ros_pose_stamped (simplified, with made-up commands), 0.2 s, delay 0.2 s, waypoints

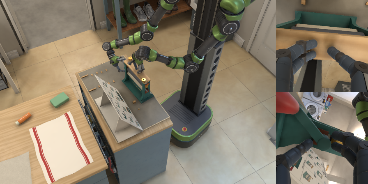R 437 -331 969, -7 100 -3, -44 -1 90, 34, tips 0 -25 144, 12 26 146, -12 24 146. L 462 -157 1105, 0 0 -100, -15 -99 0, 19, tips 0 19 145, 12 -17 146, -12 -17 146. Base. Camera 1364 842 2571, -41 -46 -79, -73 69 -2
right_pose: {position: {x: 0.4374, y: -0.3311, z: 0.9687}, orientation: {x: -0.185, y: 0.692, z: 0.685, w: 0.135}}
right_gripper: {position: 0.0335}
right_thumb: {thumb_x: 0.0000, thumb_y: -0.0254, thumb_z: 0.1444}
right_index: {index_x: 0.0115, index_y: 0.0260, index_z: 0.1463}
right_middle: {middle_x: -0.0115, middle_y: 0.0245, middle_z: 0.1464}
left_pose: {position: {x: 0.4615, y: -0.1573, z: 1.1047}, orientation: {x: 0.997, y: -0.075, z: 0.003, w: 0.002}}
left_gripper: {position: 0.0188}
left_thumb: {thumb_x: 0.0000, thumb_y: 0.0187, thumb_z: 0.1451}
left_index: {index_x: 0.0115, index_y: -0.0170, index_z: 0.1462}
left_middle: {middle_x: -0.0115, middle_y: -0.0175, middle_z: 0.1461}
base: {forward: 0.0000, left: 0.0000, turn_left: 0.000}

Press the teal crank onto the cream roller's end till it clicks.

right_pose: {position: {x: 0.4339, y: -0.3557, z: 0.9685}, orientation: {x: -0.184, y: 0.692, z: 0.685, w: 0.135}}
right_gripper: {position: 0.0361}
right_thumb: {thumb_x: 0.0000, thumb_y: -0.0270, thumb_z: 0.1446}
right_index: {index_x: 0.0115, index_y: 0.0267, index_z: 0.1463}
right_middle: {middle_x: -0.0115, middle_y: 0.0254, middle_z: 0.1457}
left_pose: {position: {x: 0.4616, y: -0.1575, z: 1.1105}, orientation: {x: 0.997, y: -0.075, z: 0.001, w: -0.002}}
left_gripper: {position: 0.0294}
left_thumb: {thumb_x: 0.0000, thumb_y: 0.0266, thumb_z: 0.1478}
left_index: {index_x: 0.0115, index_y: -0.0191, index_z: 0.1471}
left_middle: {middle_x: -0.0115, middle_y: -0.0202, middle_z: 0.1474}
base: {forward: 0.0000, left: 0.0001, turn_left: 0.000}
